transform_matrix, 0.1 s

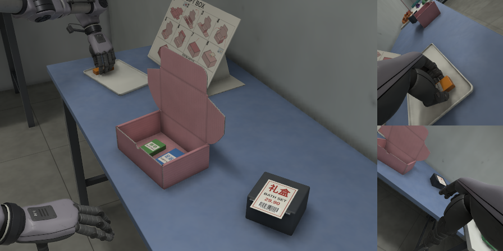R 449 -300 172, 25 18 -95, 78 55 31, 96, tips 15 -12 123, 26 105 125, 5 106 125, -16 106 122, -40 102 103. L 259 727 19, 0 0 -100, -60 80 0, 24, tips 15 -26 125, 22 -66 125, 5 -65 125, -12 -63 122, -31 -61 109. Base. Camera 685 -872 802, -4 84 -54, 100 5 0
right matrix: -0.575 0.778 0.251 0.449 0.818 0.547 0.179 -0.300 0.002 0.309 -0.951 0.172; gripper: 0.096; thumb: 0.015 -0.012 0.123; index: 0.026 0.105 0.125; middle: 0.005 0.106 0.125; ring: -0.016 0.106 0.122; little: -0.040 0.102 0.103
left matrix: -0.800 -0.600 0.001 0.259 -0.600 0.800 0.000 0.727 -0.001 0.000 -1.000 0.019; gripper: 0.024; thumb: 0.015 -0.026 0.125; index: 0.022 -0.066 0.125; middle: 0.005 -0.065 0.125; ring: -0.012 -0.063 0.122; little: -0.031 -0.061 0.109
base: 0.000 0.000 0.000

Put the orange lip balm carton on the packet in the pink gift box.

left matrix: -0.800 -0.600 0.001 0.259 -0.600 0.800 0.000 0.730 0.000 0.000 -1.000 0.025; gripper: 0.009; thumb: 0.016 -0.036 0.123; index: 0.022 -0.062 0.124; middle: 0.005 -0.062 0.124; ring: -0.012 -0.062 0.122; little: -0.031 -0.062 0.109
